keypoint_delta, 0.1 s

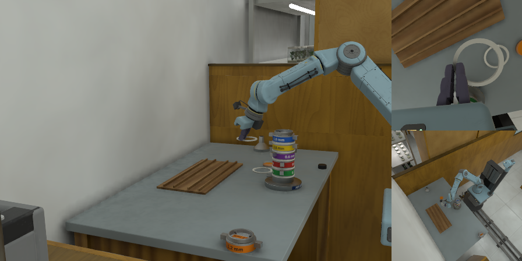R 171 348 1621, -37 90 24, 62 4 78, 5. Base. Camera 505, 0 19 98, 100 2 0

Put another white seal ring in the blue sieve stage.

R529465473498500495491500488 B500500500
